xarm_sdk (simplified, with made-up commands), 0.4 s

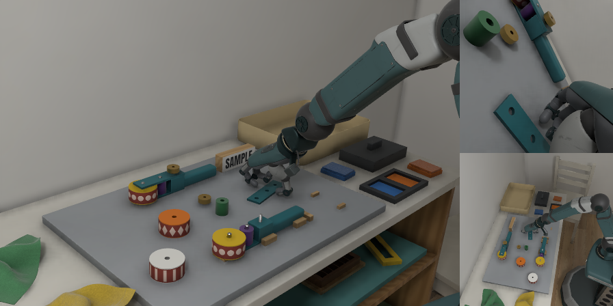R 600 78 840, 12 -24 -96, 88 47 0, 29, tips 16 17 107, 16 77 108, 6 43 74. Camera -310 691 1400, 80 -45 -40, -47 -88 4
arm.set_servo_cartesian([600.1, 78.4, 840.3, -179.9, 15.5, 117.9])
arm.set_gripper_position(253)
arm.move_thumb(15.8, 16.7, 106.7)
arm.move_index(15.9, 77.3, 107.7)
arm.move_middle(6.3, 43.3, 74.5)

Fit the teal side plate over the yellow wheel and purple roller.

arm.set_servo_cartesian([599.8, 78.7, 829.9, -179.9, 15.6, 117.8])
arm.set_gripper_position(251)
arm.move_thumb(16.5, 16.1, 106.4)
arm.move_index(16.2, 76.9, 107.2)
arm.move_middle(6.3, 43.3, 74.6)
